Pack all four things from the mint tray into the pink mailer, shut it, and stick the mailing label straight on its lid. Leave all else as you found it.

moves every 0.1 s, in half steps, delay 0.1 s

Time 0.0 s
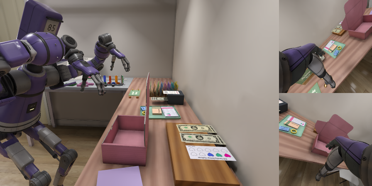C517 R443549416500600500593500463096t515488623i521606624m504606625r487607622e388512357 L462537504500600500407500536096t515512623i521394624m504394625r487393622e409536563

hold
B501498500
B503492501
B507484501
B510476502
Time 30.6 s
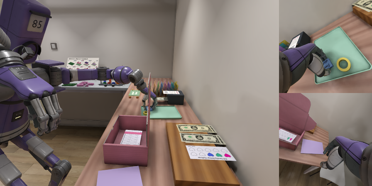C517 R440545330500600500594500465030t515525624i521569625m504569625r488570622e356525305 L512595475488599497403488480033t516475624i521427625m504427625r487426621e432546516

L497506500t501497499i500500499m500499500r500498500
L494502499501500502500t501498500i500499500m500499500r500497500
L493500501500500500500t501499500i500499500m500498500r500496500
L493502501500500497500m500499500r500498500
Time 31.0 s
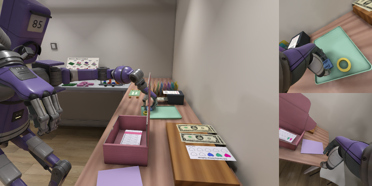C517 R441545330500600500594500465030t515525624i521569625m504569625r488570622e356525305 L512595475487599497403486480034t515475624i521427625m504427625r487428621e433546516

L494506499503500485500t500500499i499500500m500499500r500498500
L494510499506500475500t500502500i500499500m500498500r500498500
L494508499504500482500t500502500i500498500m500499500
hold
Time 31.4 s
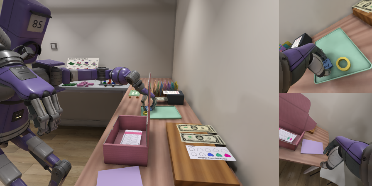C517 R441545330500600500594500465030t515525624i521569625m504569625r488570622e356525305 L511596475498600499402498480035t515476624i521426625m504426625r487425621e430547519

hold
Lt500500501i500502501m500502501r500503500
Lt500497501i500504501m500504501r500505500
Lm500505500
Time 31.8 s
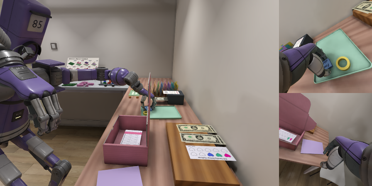C517 R441545330500600500594500465030t515525624i521569625m504569625r488570622e356525305 L511596475500600500402500480036t515477624i521426626m504427626r487427621e429547520

L500506500t500496500i500506500m500506500r500505500
Lt500499499i500502499m500501499r500505500
Lt500494498i500504499m500501499r500505500
Lt500488498i500506499m500502499r500501500
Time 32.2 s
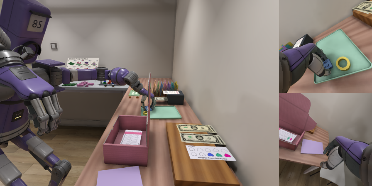C517 R441545330500600500594500465030t515525624i521569625m504569625r488570622e356525305 L511596475500600500402500480033t515477625i521428626m504429625r487431622e429547520

Lt501484497i500507499m500503499r500501500
Lm500504499r501502500
Lt500486497i500508498
hold
Lr500503499
hold
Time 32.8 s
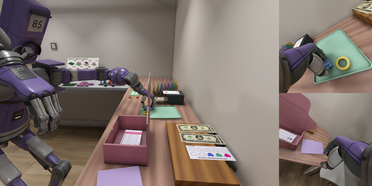C517 R440545330500600500594500465030t515525624i521569625m504569625r488570622e356525305 L511596475500600500402500480031t516475625i521429625m504430625r488431622e429547520

L500502500
L498488497
L495470491
L486450473500502500500
L475444451500504500500
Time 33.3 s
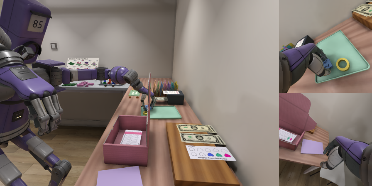C517 R441545331500600500594500465030t515525624i521569625m504569625r488570622e356525305 L510591473500600500402500480031t516475625i521429625m504430625r487431622e429547520

L466452430500506500500e515482483
L461462417500508500500
L457468409500508500500
L458468406500508500500
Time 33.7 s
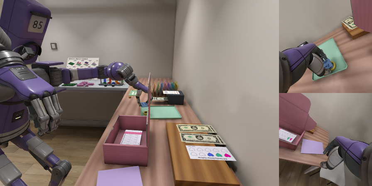C517 R441545330500600500594500465030t515525624i521569625m504569625r488570622e356525305 L502581458500600500401500485031t516475625i521429625m504430625r487431622e433543516

L460468407501508502500
L465470406501510502500e533482441
L468472400500510500500e532482437
L475474403500510500500e530484431
